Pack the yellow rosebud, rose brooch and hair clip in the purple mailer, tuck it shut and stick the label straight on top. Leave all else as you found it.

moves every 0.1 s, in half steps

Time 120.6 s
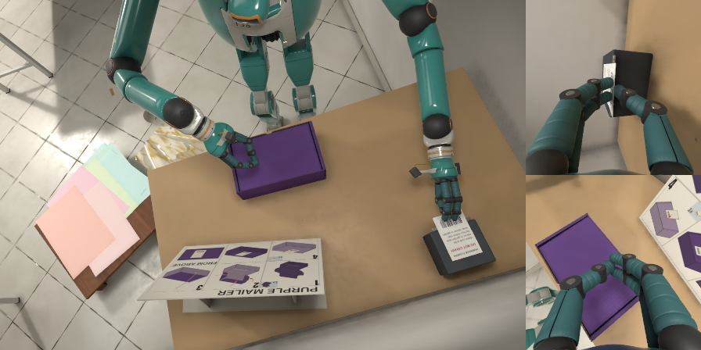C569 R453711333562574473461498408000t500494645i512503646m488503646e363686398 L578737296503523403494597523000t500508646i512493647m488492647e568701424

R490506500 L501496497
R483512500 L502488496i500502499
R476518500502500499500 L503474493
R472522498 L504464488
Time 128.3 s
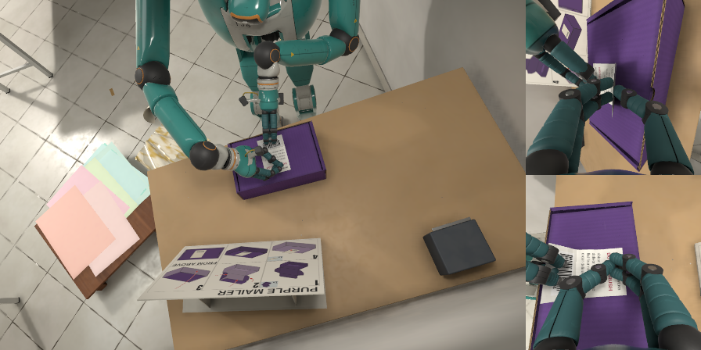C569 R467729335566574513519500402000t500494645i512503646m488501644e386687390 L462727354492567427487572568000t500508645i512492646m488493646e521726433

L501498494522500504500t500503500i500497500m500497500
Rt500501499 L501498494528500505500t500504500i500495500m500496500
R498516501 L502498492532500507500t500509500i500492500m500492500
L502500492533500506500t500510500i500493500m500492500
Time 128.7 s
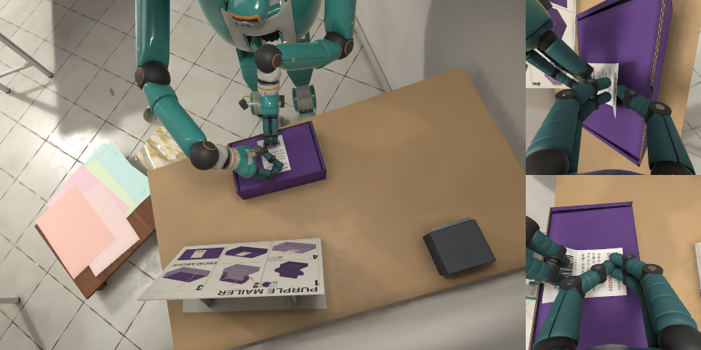C569 R467729335566574512519499402000t500493645i512503646m488501644e386687390 L462727354489580441484557581007t500513645i512488646m488489646e516723428

L501500494533500506500t500510500i500494500
R498516504m500502502 L501500497532500507500t500507500i500497500m500496501
L500502500529500507500t500505500
Rt500503499 L499502506522500504500
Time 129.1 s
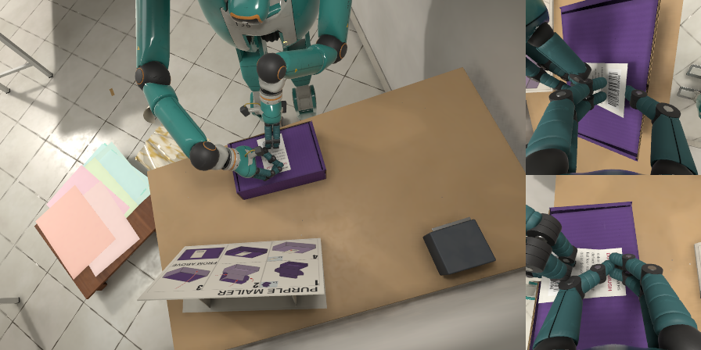C569 R467729335566574513519499402000t500493645i512502646m488500644e386687390 L463728353484591461481536591021t500521645i512483646m488483646e510719422

Rt500505498i500497498m500500501 L497500509517500503500t500502500
Rt500504499i500498499m500502502 L495498513511500502500t500502501i500499501
Rt500503499m500503502 L496498515t500502501i500499501
Rt500502499i500499500m500505503 L498498511503500501500t500499501
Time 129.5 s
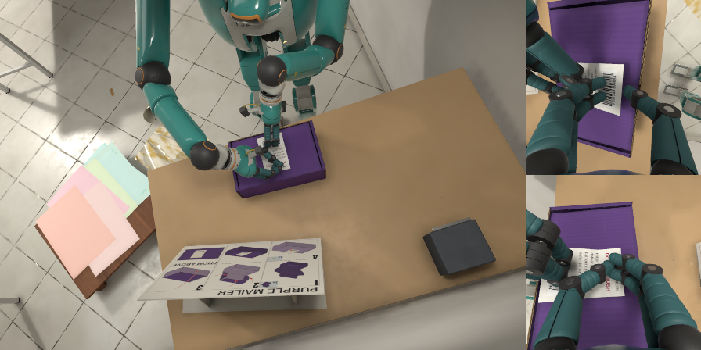C569 R467729335566574513519500402000t500493645i512502646m488499643e386687390 L462728356482593469481527594023t500523645i512482647m488482647e508719421

Ri500499500 L498500508t500497500
Rt500501499 L499502506503500501500t500497500
L498502504
Lt500499500
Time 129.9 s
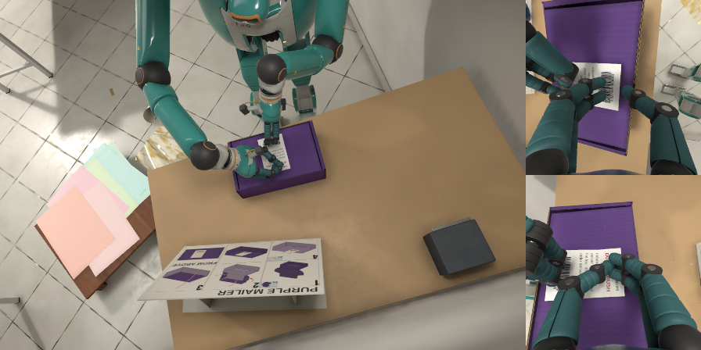C569 R467729335566574513519500402000t500492645i512502646m488499643e386687390 L461728358482594471480526595021t500520646i512482647m488482647e507719422

Rm500505503
hold
hold
hold
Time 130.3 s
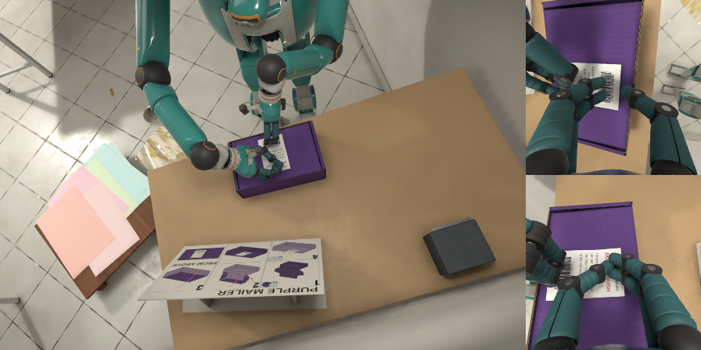C569 R467729335566574513519500402000t500492645i512502646m488499643e386687390 L461728358482594471480526595020t500519646i512482647m488482647e507719422

hold
L502502499
Rm500506503
L499502498
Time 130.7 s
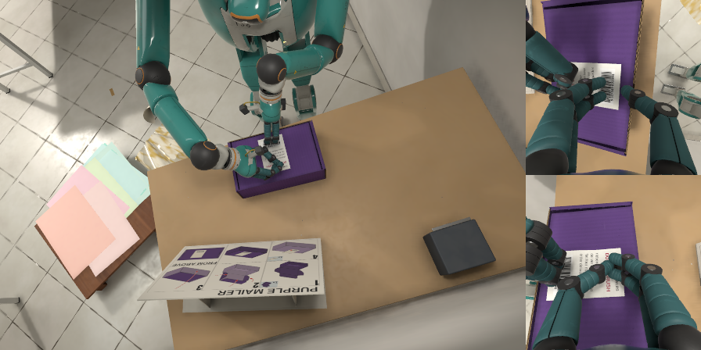C569 R467729335566574513519500402000t500492645i512502646m488499643e386687390 L461728358482594471480526595020t500519646i512482647m488482647e508719422

Rt500501499 L499502498
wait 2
R497510499 L499496498
R497506499 L500492500497500499500
R497500499 L500484500493500500500
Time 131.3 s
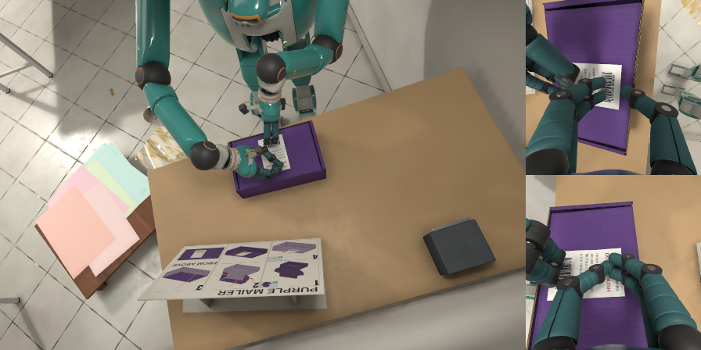C569 R467729335566574513519500402000t500492644i512501646m488499643e386687390 L461727358482594470481527594020t500519646i512482647m488482647e507719422

R496490501 L500478500492500498500
R491482497500504500500 L502474496488500496500
R482478495500508500500 L504474492485500496500
R464482491500512500500t500503499i500499499m500499500 L509480484481500496500
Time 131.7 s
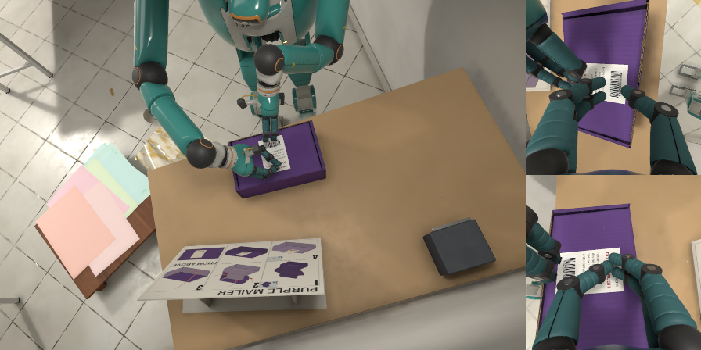C569 R465726335566574511516500401000t500492644i512501646m488504646e384686390 L462722357484591462481535592020t500519646i512482647m488482647e508718421

R448488487500518500500t500508497i500495497m500494498 L512486475478500496500
R435498484500522500500t500511495i500493496m500492496 L516498460476500497500
R431504482500522500500t500504499i500497499m500497499e446502520 L519508446476500497500e538502496
R441508485500518500500t500499501i500501501m500501501e456500518 L521518435478500496500
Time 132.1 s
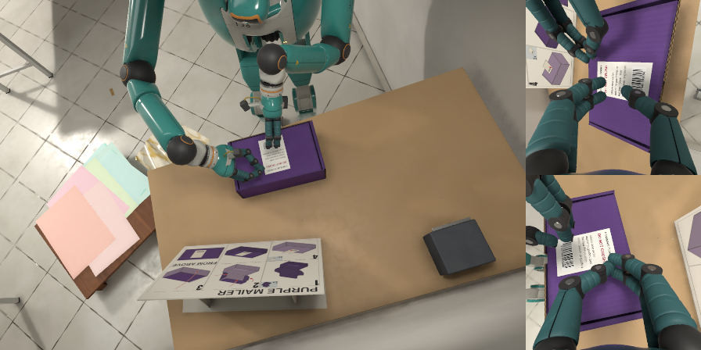C569 R453724331567574501502500400000t500494643i512501645m488502645e373687393 L465720349486583447482551584020t500519646i512482647m488482647e514719420

R456512489500512500500 L519522429481500496500
R473516492 L516526431486500497500
R484520494 L514528439490500500500
R492520498i500499499 L510526454
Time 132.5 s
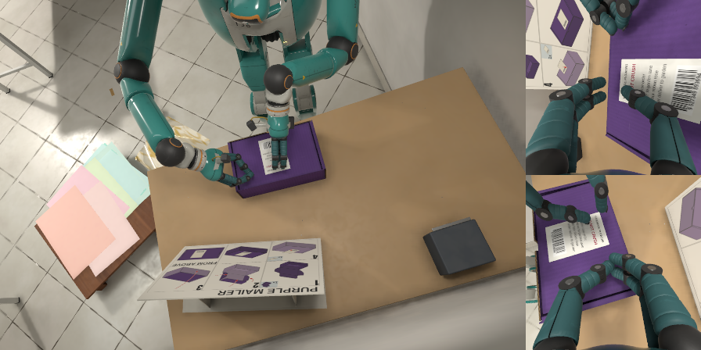C569 R446727329567574497496500400000t500493644i512502646m488504646e369687395 L469725334488577438484560578020t500519646i512482647m488482647e519718418

R496518501m500499499 L507524471497500499500
R498514501 L501520484
R498514501 L500518493
R498514501m500499500 L501516497
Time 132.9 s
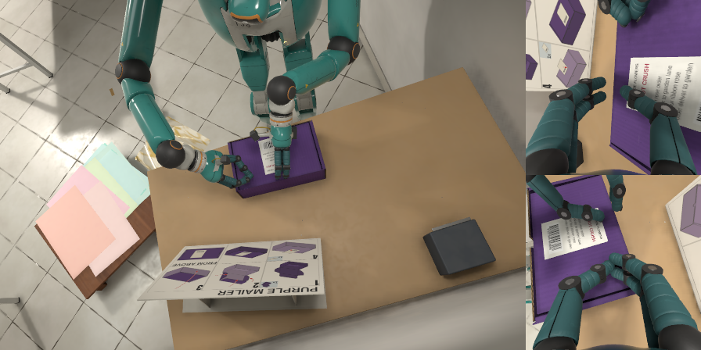C569 R445729329567574497496499400000t500493644i512502646m488503645e370688396 L470729330489576437484562577018t500517645i512482647m488482647e519717418

Rt500501500 L502516499
Lt500504502
Lt500506503
Lt500508503
Lt500510504
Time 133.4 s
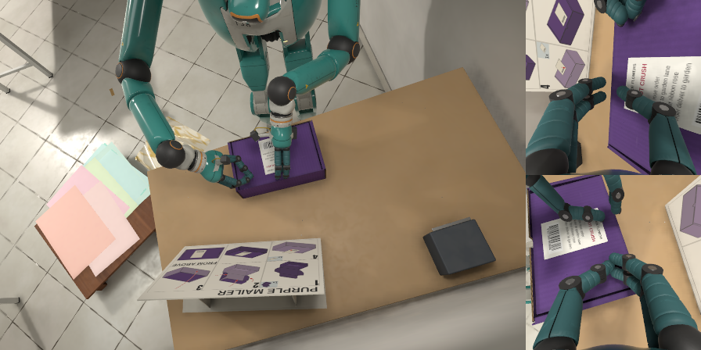C569 R445729329567574497496499400000t500493645i512502646m488503645e370688396 L470730330488576437484562577015t500514644i512482647m488482647e519718419

Lt500511504
L502508499t500512504
L499508503t500513504
L497508514t500514504
L495508528t500515504
L492508542t500516504
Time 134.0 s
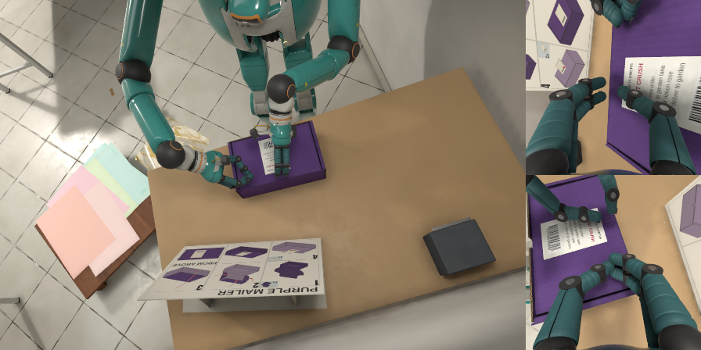C569 R445729328567574497496499400000t500493645i512502646m488502645e370688395 L469729332488576436484562577015t500514644i512482647m488482647e519719420

L490510553t500517505
Rt500502500 L489510558
L489512561t500517505
L489512561t500517504
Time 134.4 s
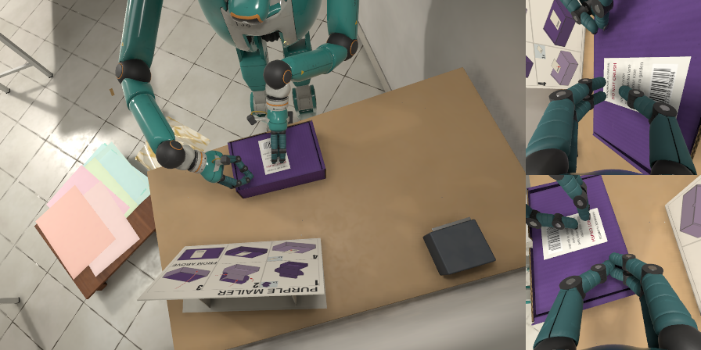C569 R445729328567574497496499400000t500494645i512502646m488502645e370688396 L467729343488576436484562576017t500516645i512482647m488482647e519723427

L489512558t500518504
R498508504 L491508550e503512525
R498500504 L492502542t500518504e502508518
R498492501 L496494529t500518504e500504510
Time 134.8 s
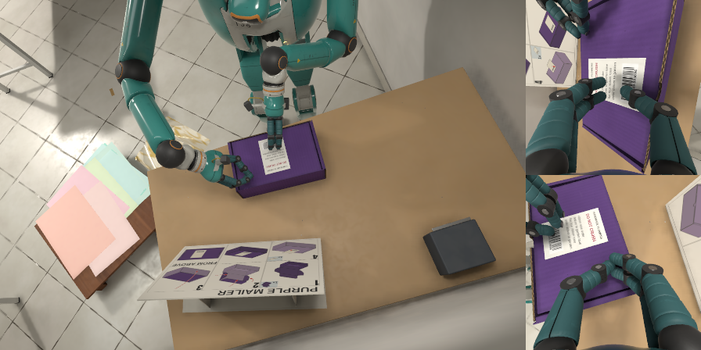C569 R445729329567574497496500400000t500494645i512503646m488503646e369688396 L465729353488576436484562577020t500520646i512482647m488482647e519725432

R498480501t500501499 L502486520500500500500t500516503e501502504
R495468503 L516478516496500498500
R491466508 L530472511491498497500t500506501
R488466511 L542468508486498497500t500494499
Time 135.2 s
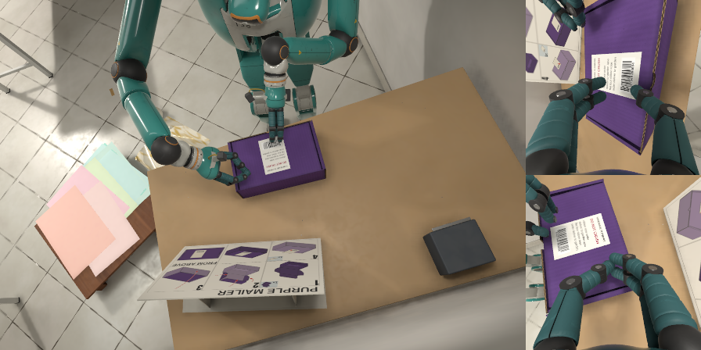C569 R444723330567574497496500400000t500494645i512503646m488503646e367686395 L468724356490574433484565574035t500534649i512482647m488482647e521726433

R486472512 L545472508483500497500t500487498
R488480511 L541480506486500497500t500487497
R493486507 L529488507491500497500
R495496503 L514494503494500499500
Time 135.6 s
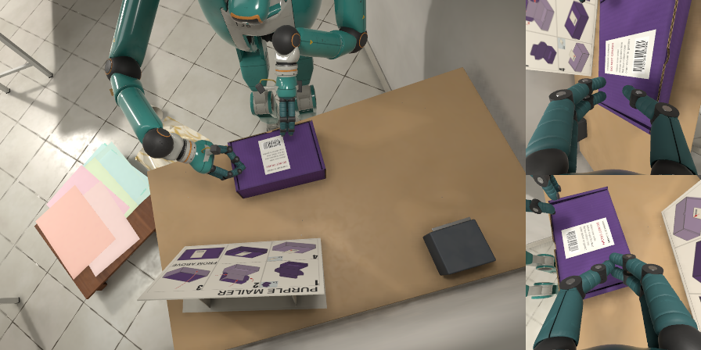C569 R442718332567574497497500400000t500494645i512503646m488503646e364684396 L476718358491567426486573567022t500521646i512482647m488482647e528726436

L506500501
Lt500499500
hold
R501502502
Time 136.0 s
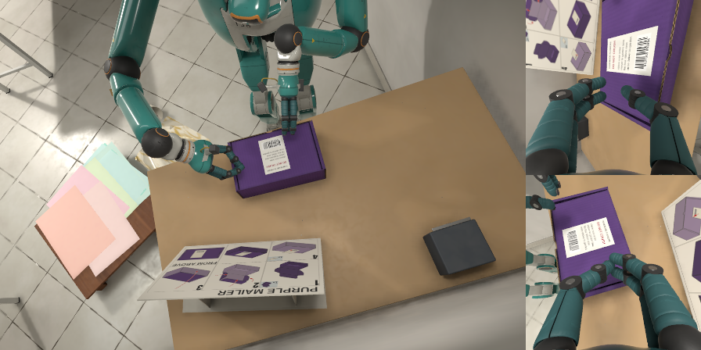C569 R441717332567574498497500400000t500494645i512503646m488503646e364684396 L477718358491566425486573566020t500519646i512482647m488482647e529727436

hold
L498504501
hold
hold
hold
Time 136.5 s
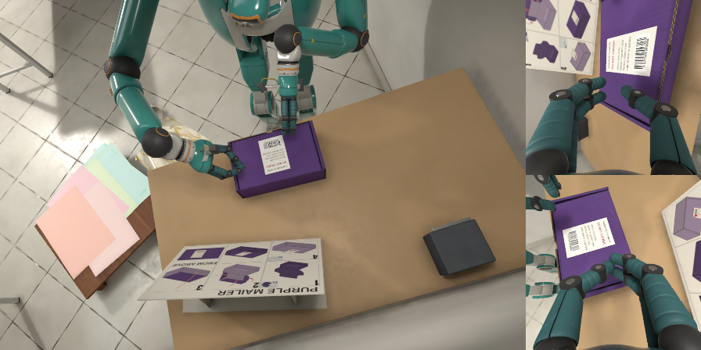C569 R441717332567574498497500400000t500494645i512503646m488503646e364684396 L477718358491566425486573567020t500519646i512482647m488482647e529727437

R496498501500502500500t500499500i500501500m500501500 L507498500t500508500i500493500m500492500
R488494501500504500500t500489501i500512501m500512501 L519494499497500499500t500512500i500488500m500487500
R480488502500506500500t500482501i500523501m500521501 L535488498492500498500
R473482504500506500500t500477501m500524501 L547482497489500498500
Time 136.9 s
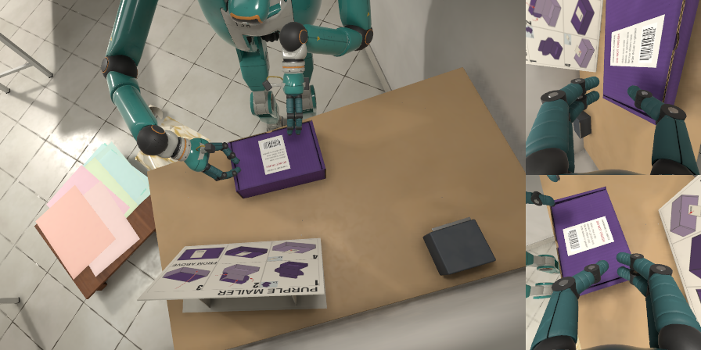C569 R438716332567574495493500400019t500481646i512517647m488517647e361684398 L482716358492563423486576564042t500530646i512471647m488471647e532727438

R466476504500510500500i500518500m500518500 L559476494488500496500
R463474506502512499500 L568474492488500496500e562490516
R460474506502512499500 L570472493486500497500e565488521
R460474506500510500500 L569472494486500497500e561488526
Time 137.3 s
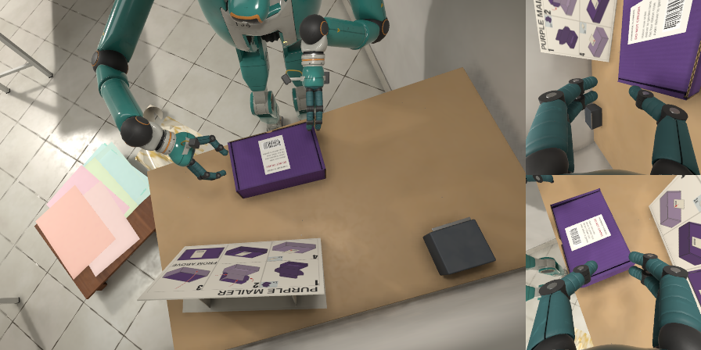C569 R430710333566574490485500401044t500468646i512530647m488530647e355682401 L496710356493556417488582556044t500531646i512470647m488469647e544725441

R463476503500510500500 L563476493486500497500e554490526
R470478502500508500500 L551480494489500498500
R478488503500506500500 L538486496492500498500
R487490502500504500500 L525490497494500499500
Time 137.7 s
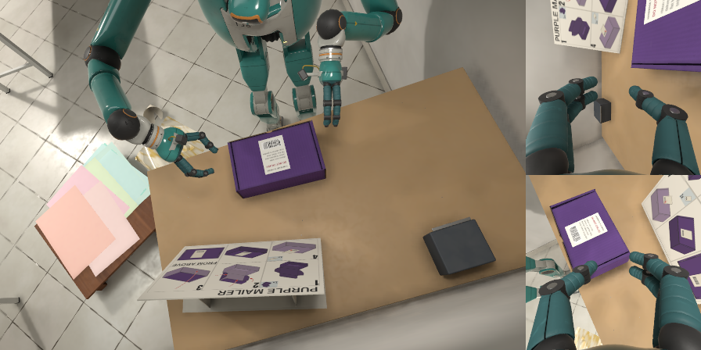C569 R424706333566574486480500402045t500468646i512530647m488531647e350680404 L506706355493549413490586550044t500531646i512470647m488469647e553723446

R493496500 L513496498
hold
hold
hold
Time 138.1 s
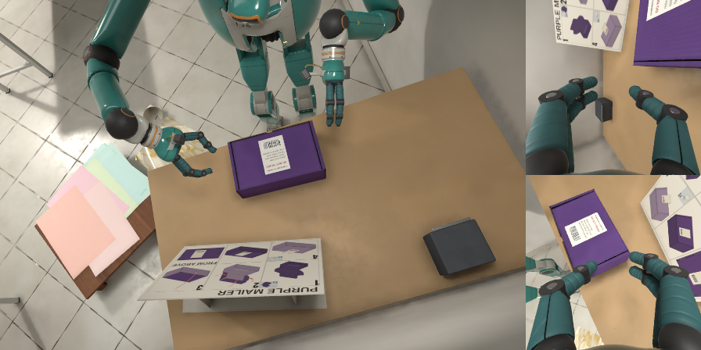C569 R424705333565574486479500402045t500468646i512530647m488531647e349680404 L507706355493549413490586549044t500531646i512470647m488469647e554722447

hold
hold
hold
hold
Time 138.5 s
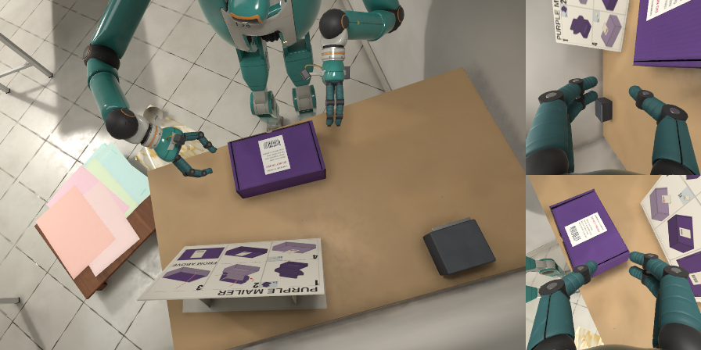C569 R424705333565574486479500402045t500468646i512530647m488531647e349680404 L507706355494549413490586549044t500531646i512470647m488469647e554722447

hold
hold
hold
hold
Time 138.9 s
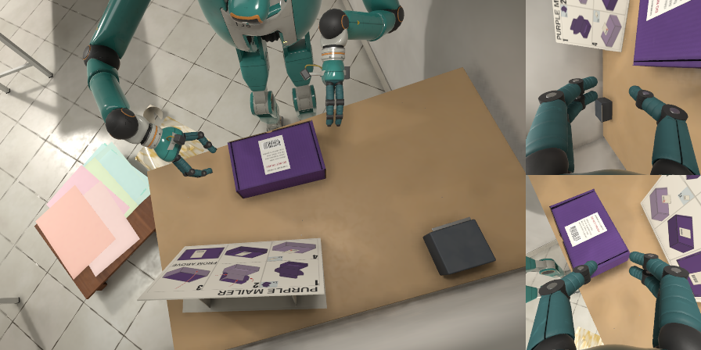C569 R424705333565574486479500402045t500468646i512530647m488531647e349680404 L507706355494549413490586549044t500531646i512470647m488469647e554722447

done
